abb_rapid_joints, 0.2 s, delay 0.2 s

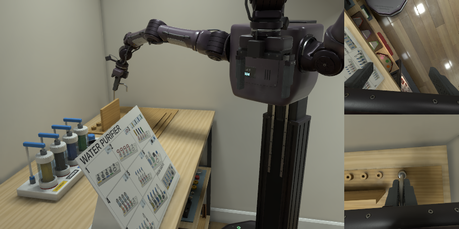R joints 120 65 96 46 61 14 25, 171 -875 943, 18 -31 -93, -82 -57 3, 9. L joints 157 29 -139 99 -78 53 140, 462 221 1178, 0 0 -100, 0 100 0, 110. Torso joints 710. Base. Camera 1113 620 1363, -64 -70 -32, -73 68 -2
T_ROB_R: MoveAbsJ [119.8,65.1,96.0,46.2,61.4,13.6,24.9], vmax, fine, tool0;
T_ROB_R: g_MoveTo 8.7;
T_ROB_L: MoveAbsJ [157.2,29.2,-139.0,98.8,-78.3,52.7,139.5], vmax, fine, tool0;
T_ROB_L: g_MoveTo 110.0;
Set_torso [709.6];
Set_base [0.0,0.0,0.0];

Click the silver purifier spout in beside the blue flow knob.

T_ROB_R: MoveAbsJ [121.2,63.9,93.5,47.3,62.8,13.2,25.3], vmax, fine, tool0;
T_ROB_R: g_MoveTo 0.3;
T_ROB_L: MoveAbsJ [157.2,29.3,-139.1,98.9,-78.3,52.7,139.5], vmax, fine, tool0;
Set_base [-0.1,-0.1,0.0];
